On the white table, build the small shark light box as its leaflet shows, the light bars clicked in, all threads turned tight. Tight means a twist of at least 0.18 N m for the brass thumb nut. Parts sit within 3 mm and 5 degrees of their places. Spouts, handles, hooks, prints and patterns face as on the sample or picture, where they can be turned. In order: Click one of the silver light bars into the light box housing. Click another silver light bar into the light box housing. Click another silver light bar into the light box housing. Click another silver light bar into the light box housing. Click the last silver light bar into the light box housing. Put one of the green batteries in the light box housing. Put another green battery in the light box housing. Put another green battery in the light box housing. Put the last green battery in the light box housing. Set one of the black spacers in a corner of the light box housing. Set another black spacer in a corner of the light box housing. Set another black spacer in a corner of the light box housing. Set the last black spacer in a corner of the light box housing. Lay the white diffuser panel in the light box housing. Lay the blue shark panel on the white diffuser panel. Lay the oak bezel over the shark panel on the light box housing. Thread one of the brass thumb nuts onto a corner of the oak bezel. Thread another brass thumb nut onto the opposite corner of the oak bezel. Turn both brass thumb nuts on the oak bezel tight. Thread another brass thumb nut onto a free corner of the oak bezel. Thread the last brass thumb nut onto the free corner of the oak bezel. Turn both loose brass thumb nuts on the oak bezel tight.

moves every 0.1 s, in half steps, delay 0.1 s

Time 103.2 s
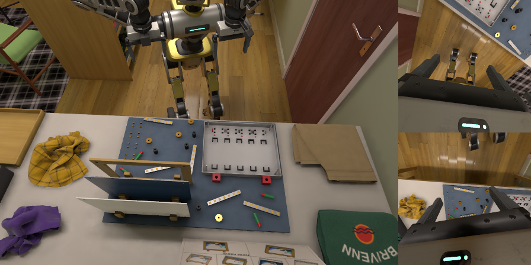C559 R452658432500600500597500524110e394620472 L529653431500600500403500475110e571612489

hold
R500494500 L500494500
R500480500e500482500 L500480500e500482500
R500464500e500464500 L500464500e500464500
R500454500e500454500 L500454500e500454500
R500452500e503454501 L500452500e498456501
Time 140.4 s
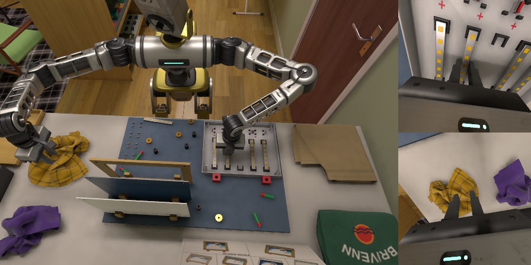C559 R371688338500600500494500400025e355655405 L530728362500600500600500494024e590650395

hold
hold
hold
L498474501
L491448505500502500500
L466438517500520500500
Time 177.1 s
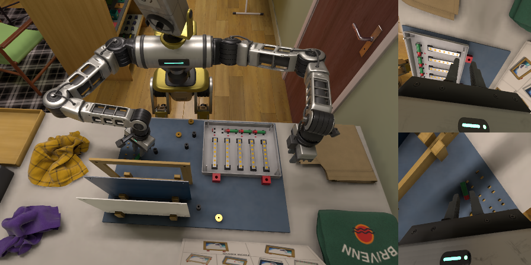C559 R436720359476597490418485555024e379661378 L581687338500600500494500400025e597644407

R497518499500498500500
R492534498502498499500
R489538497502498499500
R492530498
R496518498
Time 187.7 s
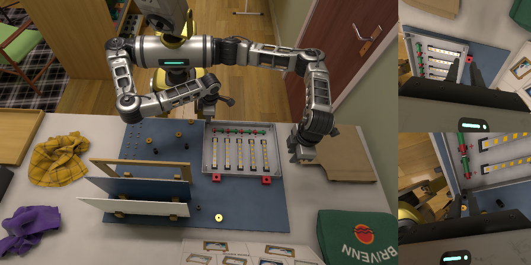C559 R510711396500600500494499400016e443657369 L580687338500600500494500400025e597644407

hold
hold
hold
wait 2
R502498499
hold
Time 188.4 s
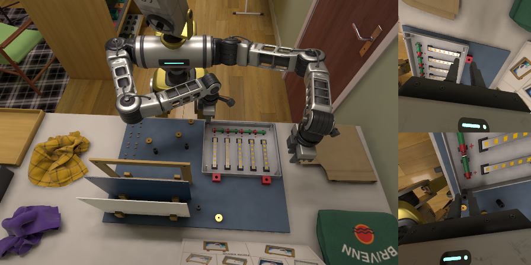C559 R510711396500600500494500400016e443657370 L581687338500600500494500400025e597644407

hold
R500498500
hold
hold
hold
R500504500
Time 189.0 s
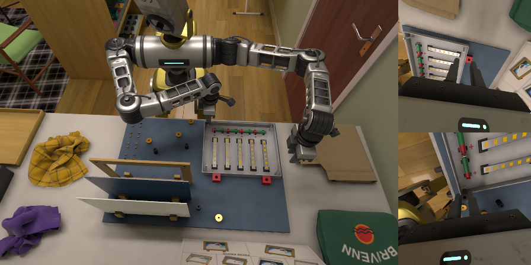C559 R510711395500600500494500400016e443657370 L581687338500600500494500400025e597644407

R500508500
R500508500
R501508502
hold
hold
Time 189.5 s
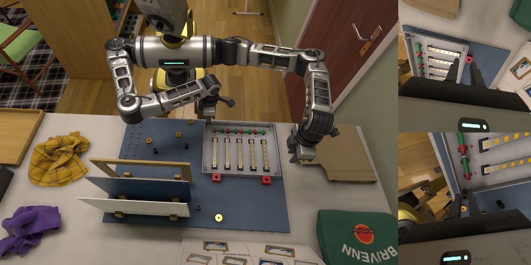C559 R510713396500600500494500400016e443658370 L581687338500600500494500400025e597644407

hold
R500518500
R500538500
R499546498
R500538500
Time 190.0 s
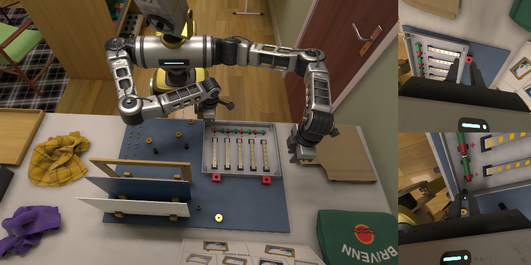C559 R510719395500600500494500400016e443661370 L581687338500600500494500400025e597644407

R500522500
R500508500500500500510
R500502500500500500507
R500500500
hold
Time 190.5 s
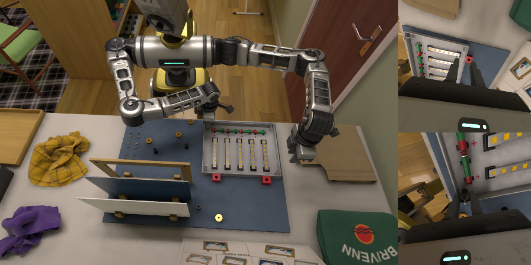C559 R510722395500600500494500400023e443662370 L581687338500600500494500400025e597644407

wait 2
R493480500
R480462498
R452462493
R427474489
R413484479
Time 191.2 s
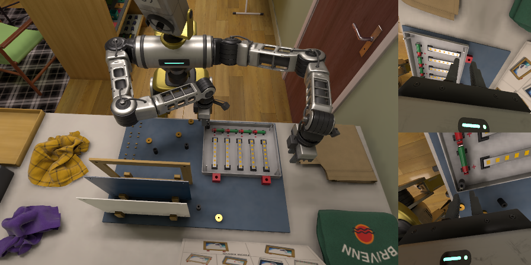C559 R503716395500600500494500400023e438659368 L581687338500600500494500400025e597644407

R419490464502500499503
R439494443
R463496424
R480500419
R491504422
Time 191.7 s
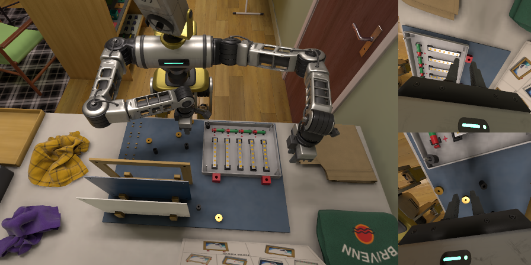C559 R487713381501600500494501400026e417658366 L581687338500600500494500400025e597644407

R497514444
R499520466
R499514487
R500504496
hold
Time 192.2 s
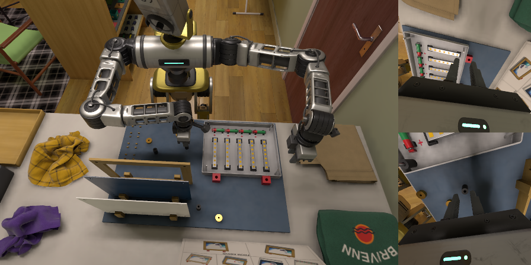C559 R486716370500600501494501400026e413660366 L581687338500600500494500400025e597644407

hold
R502514499
R503528498497500499500
R503532501
R501526502
R500516500
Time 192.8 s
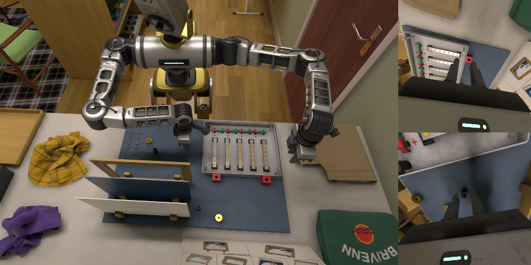C559 R486722370501600499494499400026e414662366 L581687338500600500494500400025e597644407

R499510498
hold
hold
R500498500500500500474
hold
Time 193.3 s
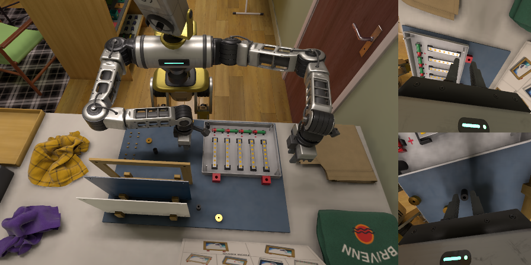C559 R486724370501600499494499400020e414663366 L581687338500600500494500400025e597644407

hold
hold
R502496499
R503474498
R508450493
R521436472
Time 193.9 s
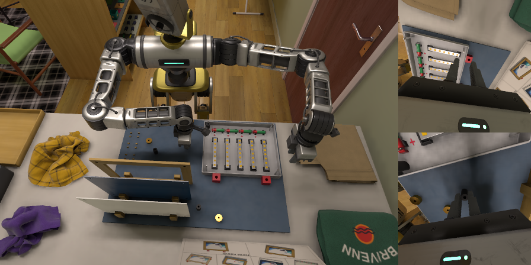C559 R486721369501600499494499400016e414662366 L581687338500600500494500400025e597644407

R539436447
R555450431
R561466423
R560478421
R556486426
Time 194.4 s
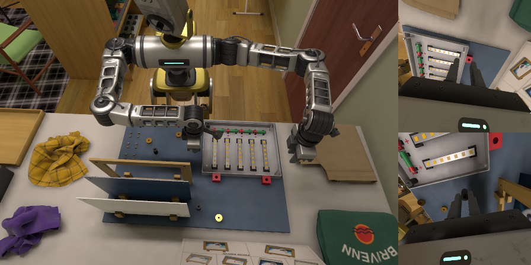C559 R499706353500600500494500400016e430654367 L581687338500600500494500400025e597644407

R543500443
R527512463
R512514481
hold
hold
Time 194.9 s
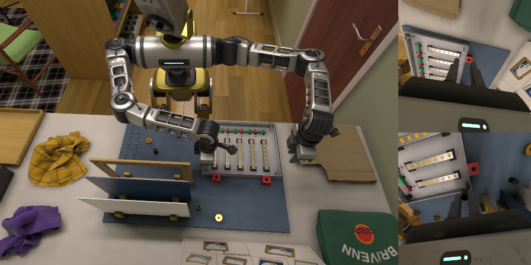C559 R507707343500600500494500400016e439655369 L581687338500600500494500400025e597644407

hold
hold
R500504500501500502500
R500510500
R502512499
R499512498
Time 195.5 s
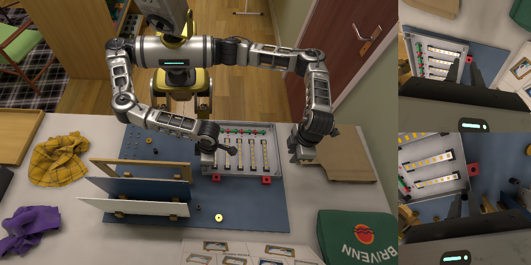C559 R507708342500600500494500400016e440655369 L581687338500600500494500400025e597644407

R500512500
R500512500
R500512500
R500510500
R500510500
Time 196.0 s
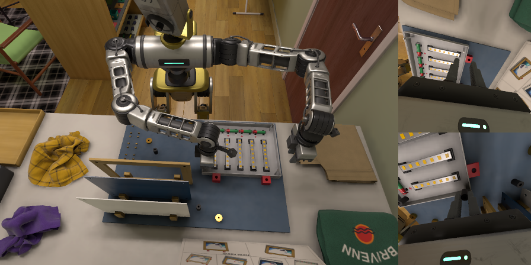C559 R507712342500600500494500400016e440657369 L581687338500600500494500400025e597644407

R500508500
hold
hold
R500518500
R500538500
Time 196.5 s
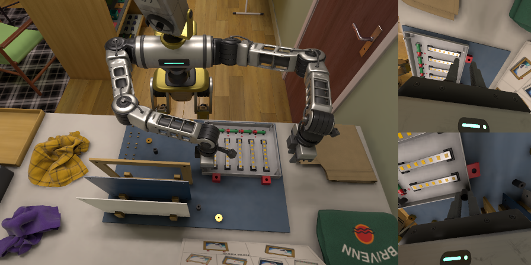C559 R507713342500600500494500400016e440658369 L581687338500600500494500400025e597644407

R500546500
R500538500
R500524500
R500508500500502500510
R500500500500500500507
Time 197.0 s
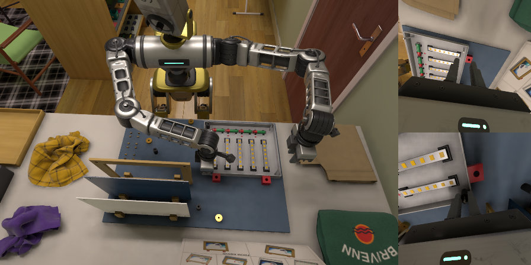C559 R507722342500600500494500400016e440662369 L581687338500600500494500400025e597644407

hold
hold
hold
hold
R489478502 L480508482501500502500
R475456505 L456516461500500504500
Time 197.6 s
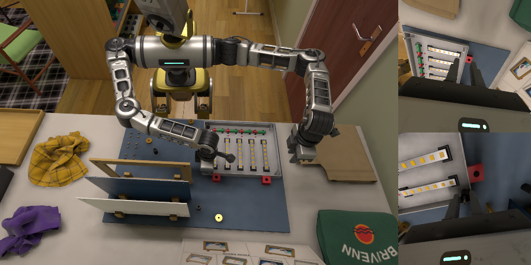C559 R506721343500600500494500400023e439662368 L579688337499600500494500400025e596644406

R447452508 L435524440500500504500
R419462515 L426528432500500507500
R403470517 L418530430500500507500
R400476519 L415532434500500507500
R400480519 L411532438500500507500
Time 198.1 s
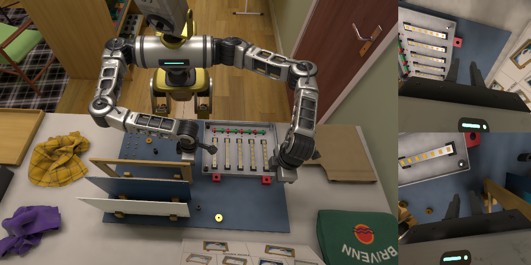C559 R488711346500600499494499400023e422657366 L561694322494600501494501400025e586644392

R400480519503500501500 L410532444500500507500
R397480518 L405532451500500507500
R399480517 L401532458500500507500
R398480515 L398530467498500508500e438510462
R399480513 L396530477498500508500
